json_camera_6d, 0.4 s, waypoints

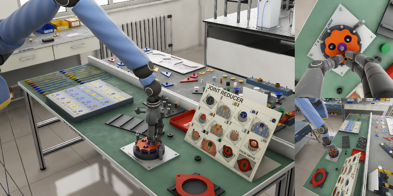R 34 189 1588, 5 88 47, 34 -46 82, 4, tips 0 -13 176, 15 13 178, -15 13 178. Base. Camera 905, -6 -91 -41
{"arm": {"position": [0.034, 0.189, 1.588], "rotation": [-0.941, -0.121, 0.317, 0.336, -0.459, 0.822], "gripper": 0.004, "thumb": [0.000, -0.013, 0.176], "index": [0.015, 0.013, 0.178], "middle": [-0.015, 0.013, 0.178]}, "base": [0.000, 0.000, 0.000]}

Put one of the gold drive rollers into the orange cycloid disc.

{"arm": {"position": [0.034, 0.189, 1.589], "rotation": [-0.941, -0.119, 0.317, 0.336, -0.458, 0.823], "gripper": 0.006, "thumb": [0.000, -0.015, 0.177], "index": [0.015, 0.014, 0.178], "middle": [-0.015, 0.015, 0.178]}, "base": [0.000, 0.000, 0.000]}
